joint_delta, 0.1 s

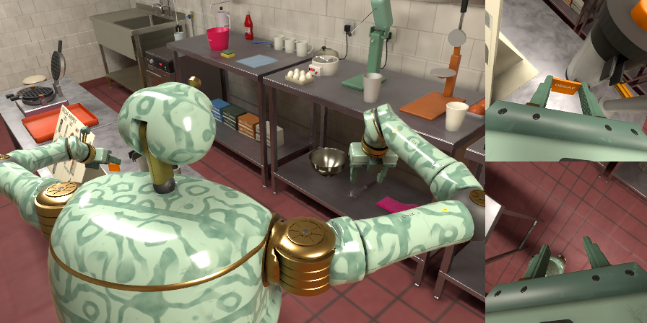R joints 97 64 -81 105 -125 100 -3, 515 -324 315, 32 9 -94, 24 -97 -1, 59. L joints 88 75 -101 71 -79 29 -19, 590 571 205, 74 -6 -67, 1 -99 10, 47. Torso joints 370. Base. Camera -417 -322 925, 80 30 -52, 31 -95 -6

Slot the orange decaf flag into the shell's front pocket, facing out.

L326511619523749400210495 B500500500
